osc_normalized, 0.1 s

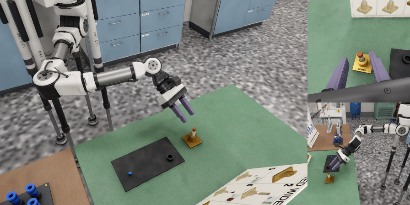R 868 63 919, 78 8 -62, 11 -99 0, 40. Camera 1162 -434 1496, -51 54 -68, 71 70 3

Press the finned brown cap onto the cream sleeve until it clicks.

[-0.059, -0.007, 0.042, 0.000, 0.000, 0.000, 0.28]
